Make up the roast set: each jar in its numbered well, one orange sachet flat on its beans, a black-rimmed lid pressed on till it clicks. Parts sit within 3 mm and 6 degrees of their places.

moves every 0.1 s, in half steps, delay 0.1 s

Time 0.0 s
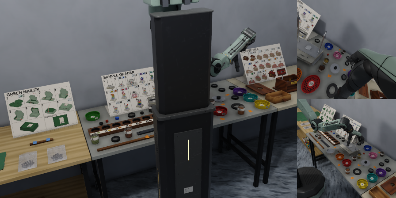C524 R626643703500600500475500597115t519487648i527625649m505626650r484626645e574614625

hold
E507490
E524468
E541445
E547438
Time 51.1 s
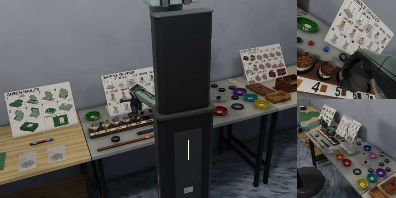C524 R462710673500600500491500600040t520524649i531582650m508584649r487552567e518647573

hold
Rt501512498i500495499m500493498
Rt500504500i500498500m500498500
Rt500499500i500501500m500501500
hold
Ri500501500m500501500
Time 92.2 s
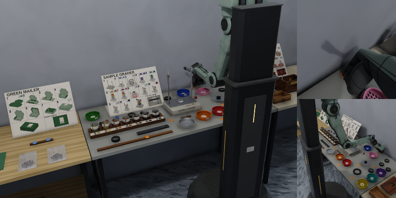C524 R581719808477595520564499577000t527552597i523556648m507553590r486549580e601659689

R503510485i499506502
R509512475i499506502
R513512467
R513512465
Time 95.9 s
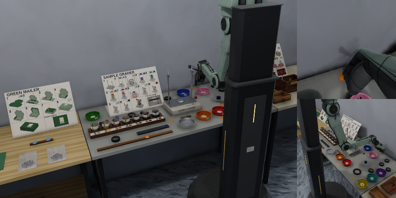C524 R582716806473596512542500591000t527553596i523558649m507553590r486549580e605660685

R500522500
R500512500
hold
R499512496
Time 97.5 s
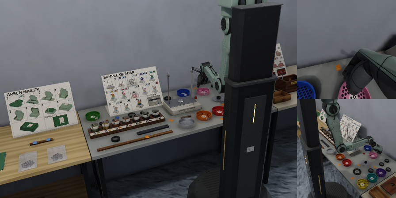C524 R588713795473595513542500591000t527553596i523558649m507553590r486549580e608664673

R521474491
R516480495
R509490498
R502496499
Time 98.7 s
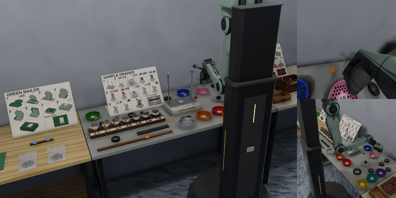C524 R591706794480597516536492593000t527553596i523558649m507553590r486549580e608664670

R470492521511490471500
R469504525511490476500
R470512523512488480500
R476514519512490486500
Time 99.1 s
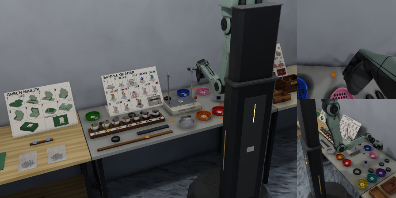C524 R586705799501597524522477595000t527553596i523558649m507553590r486549580e605663673

R483510514508494491500
R491504507505496496500
hold
hold
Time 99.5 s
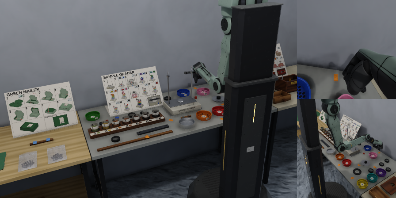C524 R582706801505596529516471594000t527553596i523558649m507553590r486549580e604663674

hold
R498516507
R495532517
R493542521
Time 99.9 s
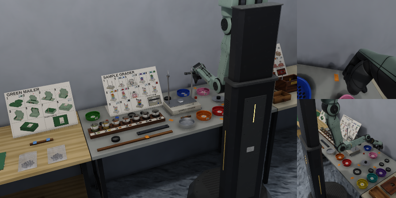C524 R582709803505596529516471594000t527553596i523558649m507553590r486549580e604663674

R495542519
R497538512
R500532503
R500522497
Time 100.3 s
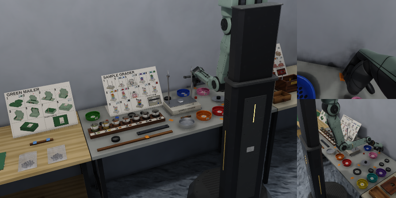C524 R581718806505596529516471594000t527553596i523558649m507553590r486549580e603662678

R499512498
Ri500499500
R500506497
R506508485
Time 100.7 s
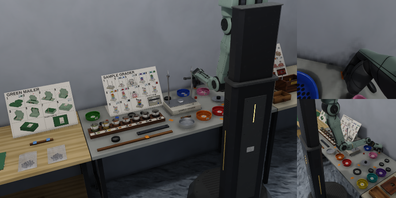C524 R581719806505595529516470594000t527553596i523559649m507553590r486549580e603662678

R511508471
R514506463
R514506463
R513508465i501496499
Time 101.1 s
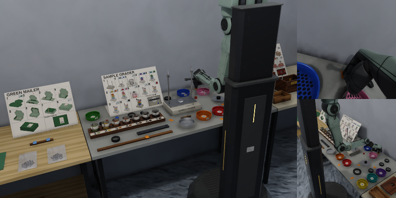C524 R583719800505595530516470594000t527553596i523560650m507553590r486549580e605663674

R511504469
R508492481i501495498
R502476493i500496499
R501466494i500499500
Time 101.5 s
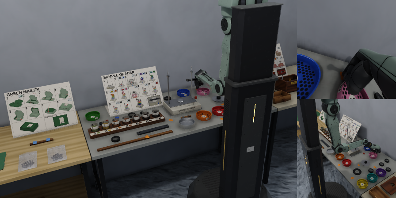C524 R585718795505595529516470594000t527553596i524556648m507553590r486549580e606664667

R503466488i500501500
R505468483i500501500
R505468483
R505472486i499502501
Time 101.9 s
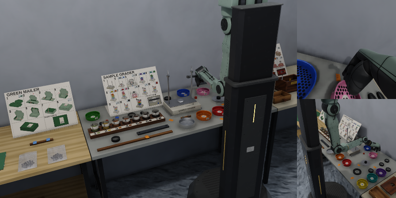C524 R586710793505596529516471594000t527552597i524556648m507553590r486549580e607665665

R504476489
R502486493
Ri500501500
hold
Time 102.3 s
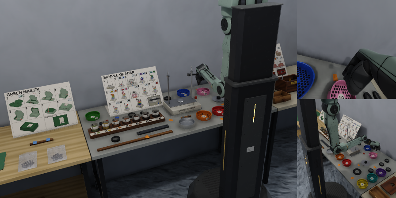C524 R586706790505596529516471594000t527553597i523557649m507553590r486549580e608665662

hold
Rt500501502i499505501
Rt499500518i497521505
Rt496481544i497538505
Rt493447548i496558499
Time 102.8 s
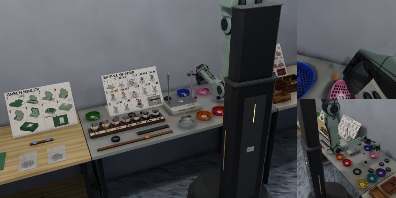C524 R586706790505596529516471594000t527553609i522569652m507553590r486549580e608665662

Rt494440530i499544497
Rt497457507i500532494
Rt499481498i500515496
hold
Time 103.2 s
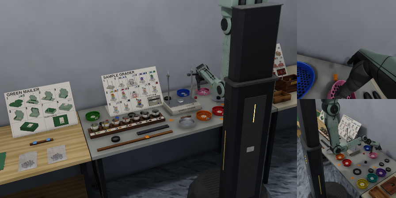C524 R586706791505596529516471594077t520490648i520620650m507553590r486549580e608665662

Rt500497499
hold
R500498500500496500500t500504501i500496501
R500496500498488501500t500508501i500492501
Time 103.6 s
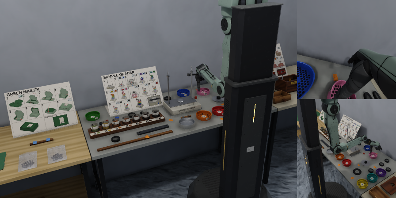C524 R586706791505596529516471594081t520488648i519622649m507553590r486549580e608665662

R501494502496478501500t500510501i500491500
R503492500494470499500t500510500i500494499
R501492502496466501500t499510500
R501494502496464501500t500511500i500496499
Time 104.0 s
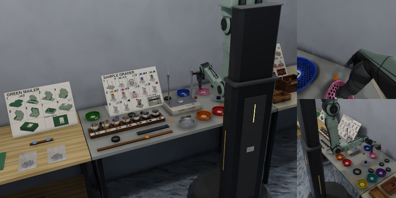C524 R586705790500597526498474596062t520500649i520609651m507553590r486549580e609665662

R501494502494464499500t500510499i500493500
R501496502494464499500t500510493i500491495
R501498502494462499500t501511485i500490489
R501498502494462499500t501509483i501491485
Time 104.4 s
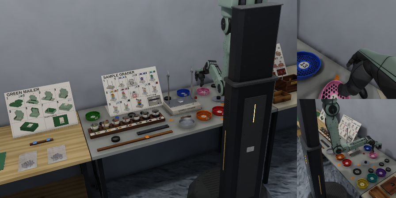C524 R586704791494597522471478593042t520515645i520599647m507553590r486549580e610665666

R500498503494464499500t501505488i502491486
R500500503495464497500t501506494i502491492
R501500502495464497500t501507497i502491496
R501500502493464498500t501504499i501498499
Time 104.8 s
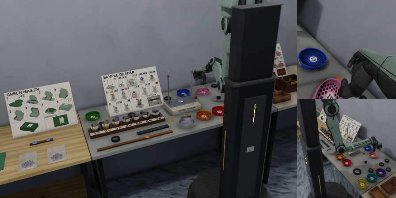C524 R586704791490598516445482582026t522524629i522587631m507553590r486549580e611664673

R500498503495464497500t500501500i500497500
R500498503495464497500i500498500
R500500503495464497500t500503500
R500500503496464495500t500502499i500498499
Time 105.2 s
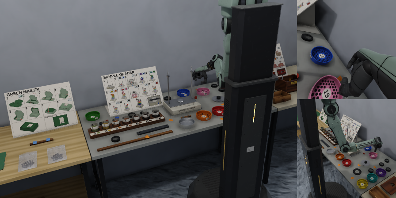C524 R586704791490599509424486564022t522527629i523583631m507553590r486549580e613661683

R500500503496464495500t501506498i501494498m501500497r500500498
R500500503496464495500t500502500i500500501m501500500r500500501
R500500503496464495500t500502500i500499500m500499500r501500500
R498502504496464495500t500499501i500503501m500500502r500500501
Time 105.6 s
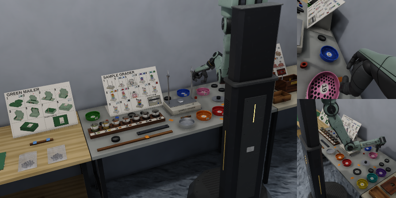C524 R586704791491600505409490540016t522532628i523580630m508553589r486548579e614657694

R495504509496464495500i500502500
R494506515499464496500
R493510521499466496500
R491514525498468494500
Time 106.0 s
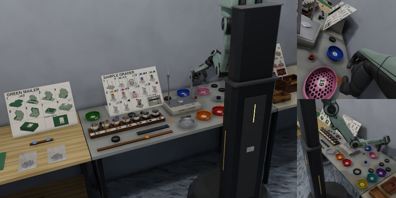C524 R585705794494600501401494513017t522531629i523582631m508553590r486549580e614650707

R491514525499474496500
R490512520500482497500
R495508514502490499500
R498502507
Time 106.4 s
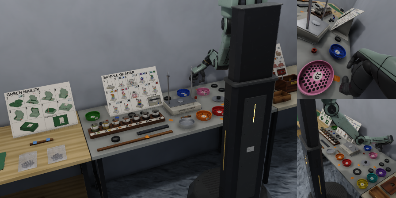C524 R583708798497600500400497495017t522531629i523582631m508553590r486549580e613641719

hold
hold
hold
R501518494
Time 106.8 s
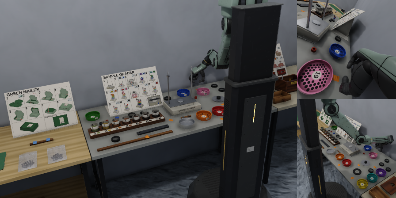C524 R583708799497600500400497495017t522531629i523582631m508553590r486549580e613640721

R504534489500502500500
R505540486
R504538489
R502536493
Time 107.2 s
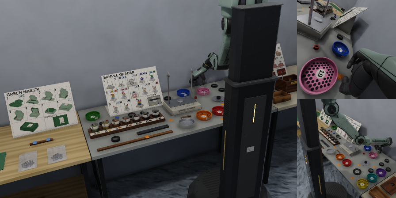C524 R584716797497600500400497495017t522531629i523582631m508553590r486549580e613641720

R500534500
R500532503
R500526500
R502520499
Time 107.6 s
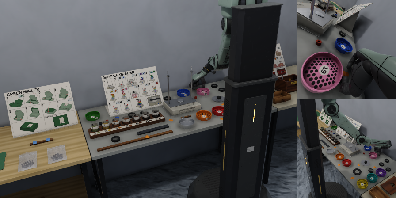C524 R584723796497600500400497495017t522531629i523582631m508553590r486549580e613639722

R500514500
hold
hold
Rt500501501i500499501
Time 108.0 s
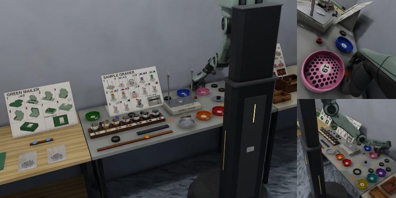C524 R584725796497600500400497495017t523531628i523582630m508553590r486549580e613638723

Rt499504501i500496501
hold
Ri500495500
Rt500502500i500495500
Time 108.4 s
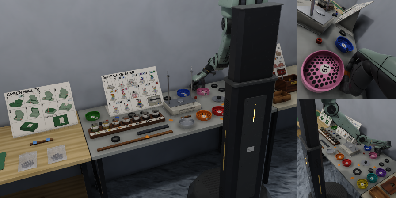C524 R584725797497600500400497496013t522534628i523579630m508553590r486549580e613638723

hold
Rt500502501i500496501
Rt500503501i500496501
Ri500496501
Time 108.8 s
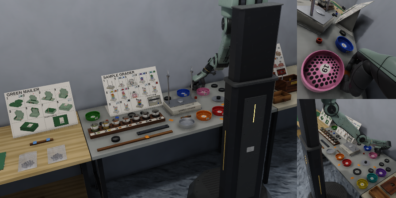C524 R584725797497600500400497496008t522536628i524574630m508553590r486549580e613638723

Rt500503501i500496501
Rt500503501i500496501
R500510497t500500499i500499499m500500499r500500499
Rm500500496r500500497
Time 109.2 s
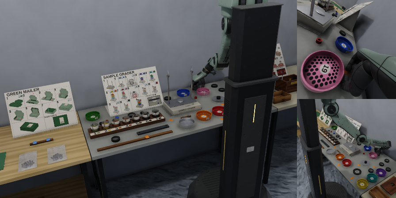C524 R584724797497600500400497495005t522538629i524571631m508553590r486549580e613638723

Rr500500496
Rt500501500i500498500m500500496
Rm500500496r500501497
hold
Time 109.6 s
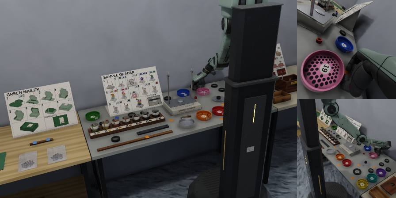C524 R584725797497600500400497495005t522538627i524571629m508553585r486549576e613638723

Rt500502500r500501498
Ri500497500m500500498r500501498
Rm500500497r500501497
Rm500500497r500501497
Rt500503499m500500497
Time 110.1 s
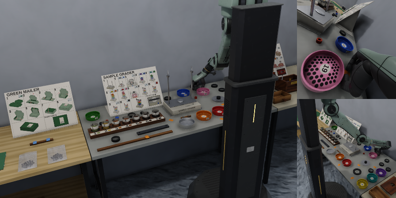C524 R584725797497600500400497495005t522538628i524571630m508553580r486551571e613638723

Ri500496499
Rr500500499
R500506497t500502500i500497500
R500498497m500500501
R500486497t500501500i500498500m500500502r500499502
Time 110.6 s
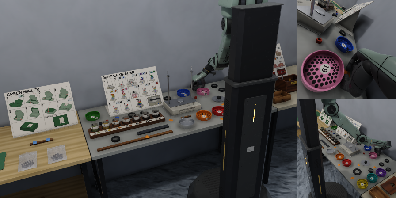C524 R584725797497600500400497495005t522538628i524571630m508553578r486551570e613638723

R498466497m500500503r500499503
R493450495500502500500i500499499m500500503r500499504
R486442483t500501500m500500503r500499503
R477438474500504503500m500500503r500499503
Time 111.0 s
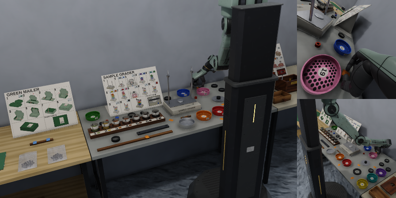C524 R583718796497600500400497496005t522537629i524570631m508553581r486550573e613642718

R470434468498504504500m500500503
R464428460498502507500r500500502
R456424453499502508500t500500499m500500502
R452424446499502508500
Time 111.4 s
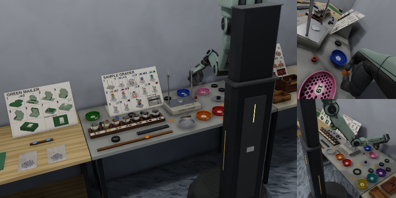C524 R577703789494600501400494499005t522537629i524570630m508553585r486549576e611649708

R450424443497500510500r500500501
R449426441497500510500t500501500
R446428441497500510500m500500501
R446430438496500508500
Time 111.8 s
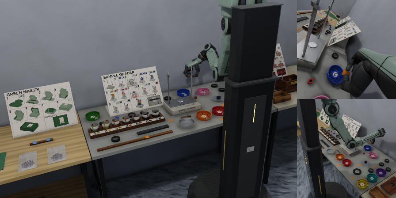C524 R566686777488599501401488500005t522537628i524570630m508553586r486549577e608655699

R447430435496500508500
R445432434499500508500t500501500
R444436432498500507500
R443436430498500507500i500499500
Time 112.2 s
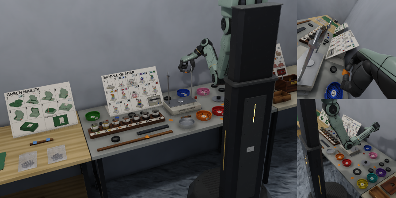C524 R554670763483598501402483500005t522537629i524570630m508553587r486549577e605658692

R444438429
R446442428498498504500
R445446424t500501500
R444450422
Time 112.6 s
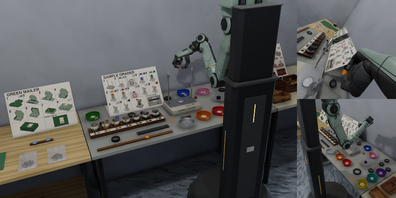C524 R542657747480598501402480500004t522538629i524570630m508553587r486549577e601659687

R443454420498498501500
R441460419497498500500
R439468416499498498500
R436480415499498498500
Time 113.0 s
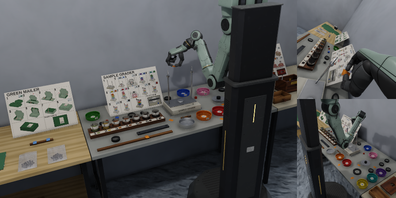C524 R529646730480598500402480500004t522538629i524570630m508553587r486549577e596660683

R436494415498496497500
R434512419499496496500
R434532425
R437552433499498498500
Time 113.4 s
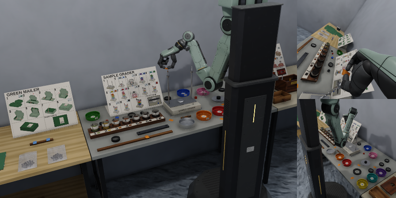C524 R513646709484599500401484498004t522538629i524570630m508553587r486549577e590661674

R440566443
R445576452500498500500
R448584457501496502500
R450588463500496503500
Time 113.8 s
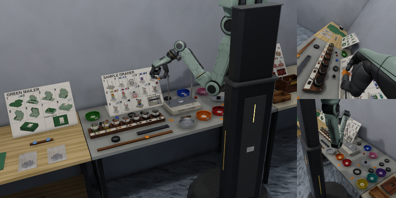C524 R501659698486599500401486497004t522538629i524570630m508553587r486549577e592663667

R453592466500496503500
R454594467500494503500
R455596469500494503500
R457596471501492502500
